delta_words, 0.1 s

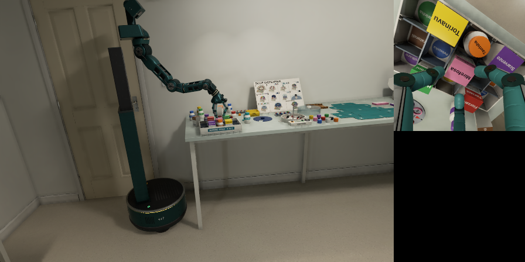R 125 434 1643, 0 100 0, -100 0 -4, 57, tips 0 -36 152, 32 18 153, -32 18 152. Base. Camera 1396, -3 31 95, 100 9 0

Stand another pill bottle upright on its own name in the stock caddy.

R left 9 up 19 away 29 ccw 3 close 9t500505500i495497500m504498500
